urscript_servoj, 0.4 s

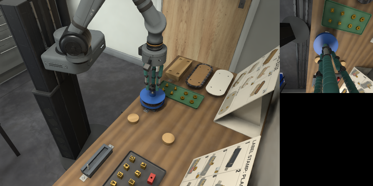R joints 48 -64 24 124 -10 37 -120, 455 -34 121, 0 -1 -100, 80 60 0, 34. Torso joints 810. Base. Camera 598 -765 746, -20 72 -67, 96 26 -1
servoj([0.8419, -1.1248, 0.4213, 2.1634, -0.1771, 0.6470, -2.0895])
rq_move(186)
set_torso([0.810])
set_base([0.000, 0.000, 0.0000])

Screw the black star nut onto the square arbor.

servoj([0.8445, -1.1240, 0.4347, 2.1631, -0.1682, 0.6322, -2.0919])
rq_move(208)
set_base([0.000, 0.000, -0.0001])
